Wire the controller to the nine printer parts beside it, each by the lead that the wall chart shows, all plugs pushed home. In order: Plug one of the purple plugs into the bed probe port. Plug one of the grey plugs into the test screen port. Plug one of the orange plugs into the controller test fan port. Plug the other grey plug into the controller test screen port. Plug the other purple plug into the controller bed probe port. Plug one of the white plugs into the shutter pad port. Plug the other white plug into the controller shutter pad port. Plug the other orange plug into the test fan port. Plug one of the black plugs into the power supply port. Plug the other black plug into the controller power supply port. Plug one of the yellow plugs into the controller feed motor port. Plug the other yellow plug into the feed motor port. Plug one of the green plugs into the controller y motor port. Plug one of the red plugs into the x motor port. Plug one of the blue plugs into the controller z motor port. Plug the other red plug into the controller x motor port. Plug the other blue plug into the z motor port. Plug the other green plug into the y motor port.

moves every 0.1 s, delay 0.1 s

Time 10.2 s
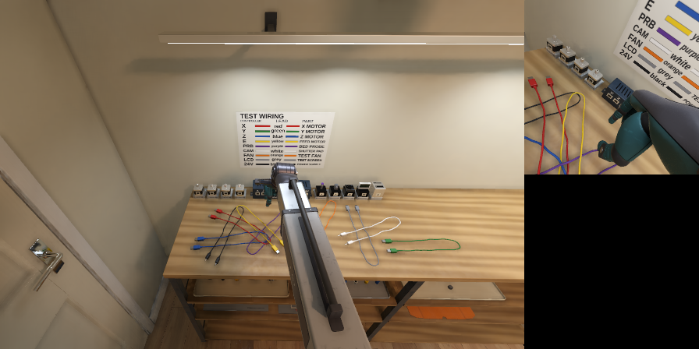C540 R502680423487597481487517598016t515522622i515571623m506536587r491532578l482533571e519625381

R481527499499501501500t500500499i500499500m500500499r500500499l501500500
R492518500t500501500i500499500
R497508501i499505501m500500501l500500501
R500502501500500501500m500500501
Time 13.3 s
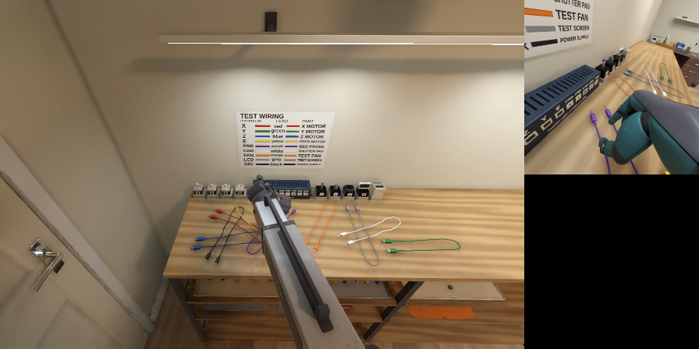C540 R519691426493591540600506505011t515526622i515569623m506536587r492532578l482532571e503640377

R515501504503532497500
R514501504503530496500
R513501504502528496500
R511503504501524497500
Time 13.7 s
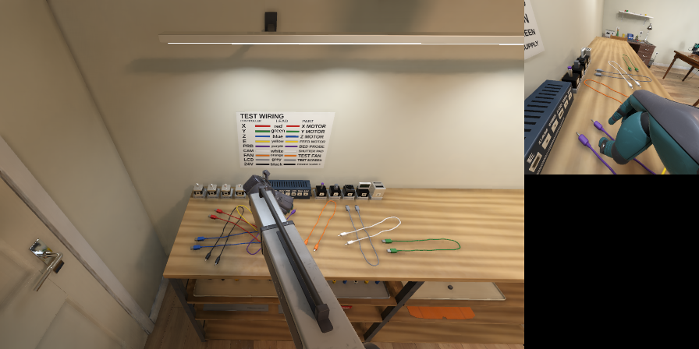C540 R526691428516588544592502461011t515526622i515569623m506536587r492532578l482532571e498643389

R510505504501521497500
R507511503501514498500
R504515502500508499500
R502511500500504499500
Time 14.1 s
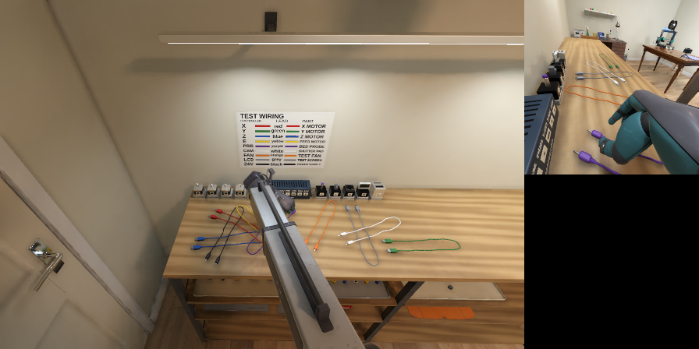C540 R530695429530587540579501438011t515526622i515569623m506536587r492532578l482532571e498647400

R501505500
hold
hold
R501500501
hold
